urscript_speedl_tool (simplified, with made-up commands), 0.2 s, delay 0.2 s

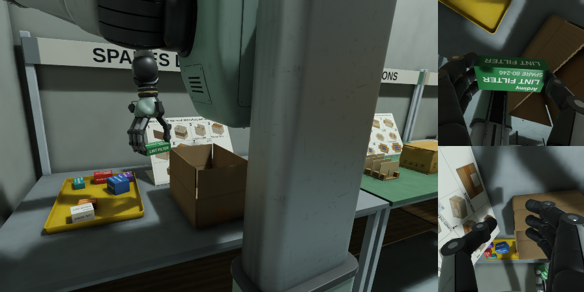R 78 152 991, -17 98 -7, 44 1 -90, 40, tips 0 -29 145, 23 28 147, 0 28 147, -23 28 147. L -201 191 733, 10 99 -7, 61 0 80, 89, tips 0 54 145, 23 -52 147, 0 -52 147, -23 -52 147. Base. Camera 1247, 1 25 97, 100 -3 0

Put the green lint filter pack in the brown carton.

right: speedl(in_tool([0.000, 0.000, 0.000, 0.00, 0.00, 0.00]), a=5)
right: rq_move(174)
right: set_thumb([0.000, 0.000, 0.000])
right: set_index([0.000, 0.000, 0.000])
right: set_middle([0.000, 0.000, 0.000])
right: set_ring([0.000, 0.000, 0.000])
left: speedl(in_tool([-0.108, 0.172, 0.016, 0.05, -0.05, 0.43]), a=5)
left: rq_move(105)
left: set_thumb([0.000, 0.000, 0.000])
left: set_index([0.000, 0.000, 0.000])
left: set_middle([0.000, 0.000, 0.000])
left: set_ring([0.000, 0.000, 0.000])
set_base([0.000, 0.000, 0.00])
